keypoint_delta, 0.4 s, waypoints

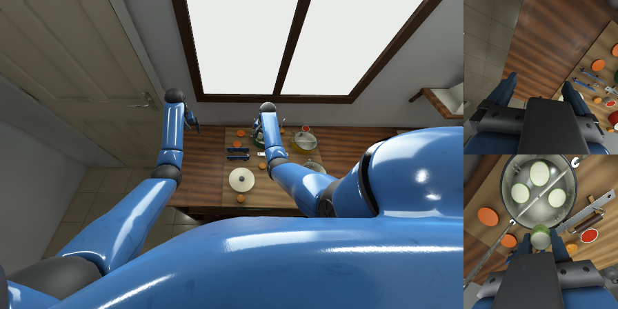R 174 771 558, 0 100 -1, 86 0 -50, 39. L -226 647 498, 0 100 0, 97 0 26, 94. Base. Camera 893, 0 87 49, 100 0 0

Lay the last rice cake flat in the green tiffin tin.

R511512521509500505495500501 L500500500
